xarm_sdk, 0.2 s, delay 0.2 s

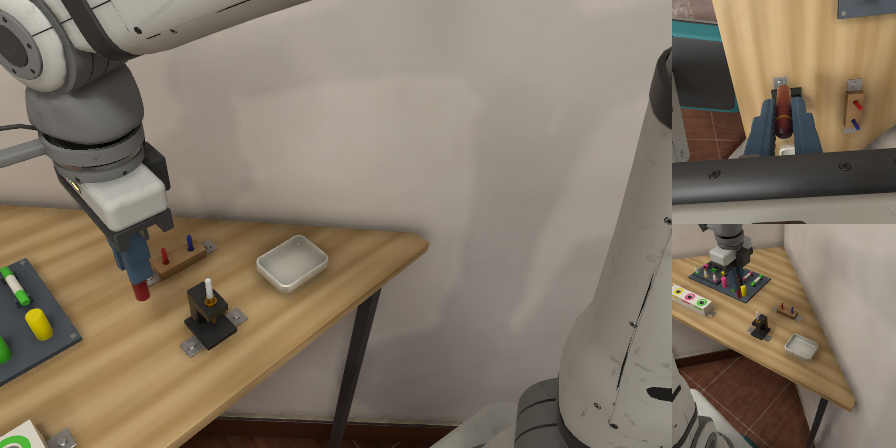R 418 248 174, 0 -1 -100, 98 19 0, 13. Camera 77 282 523, 57 -46 -68, -55 -83 10
arm.set_servo_cartesian([417.5, 248.1, 173.5, -179.8, 0.3, 100.9])
arm.set_gripper_position(104)

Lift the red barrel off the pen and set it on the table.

arm.set_servo_cartesian([415.7, 271.5, 124.2, -180.1, 0.2, 52.7])
arm.set_gripper_position(59)
